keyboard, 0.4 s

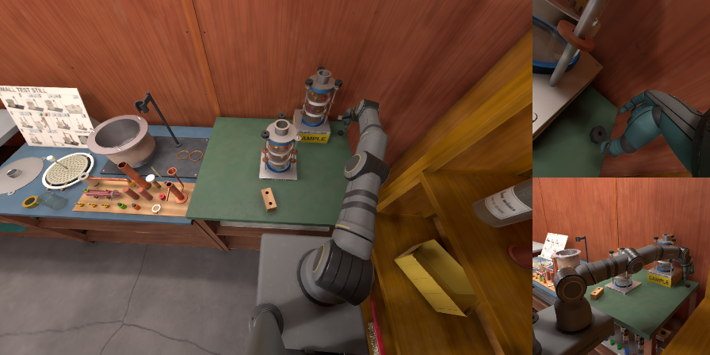R 388 595 696, 2 99 10, 20 -10 97, 38, tips 12 4 105, 13 74 106, 5 37 62. Base. Camera 667, 0 84 54, 100 0 0

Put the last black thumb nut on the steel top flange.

> a1 f11 x4 thumb 0 4 0 index -1 -3 0
